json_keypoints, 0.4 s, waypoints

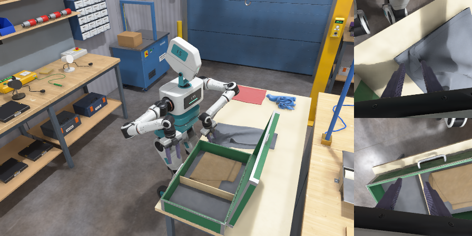R 369 -467 219, 14 -3 -99, 17 99 0, 56. L 321 17 38, 4 36 -93, 12 93 36, 40. Base. Camera 1176 -1301 1319, -56 60 -57, 75 66 -4
{"right": {"points": [352.8, -464.3, 337.7, 362.6, -505.1, 218.9, 375.7, -429.8, 218.8]}, "left": {"points": [316.1, -25.8, 150.2, 324.6, 44.8, 48.9, 317.3, -10.9, 27.4]}, "base": [0.0, 0.0, 0.000]}

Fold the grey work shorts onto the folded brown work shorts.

{"right": {"points": [352.9, -464.2, 337.7, 362.7, -505.0, 218.9, 375.8, -429.7, 218.8]}, "left": {"points": [305.7, -50.6, 162.9, 313.8, 15.4, 57.0, 305.1, -51.5, 37.9]}, "base": [0.1, 0.0, 0.000]}
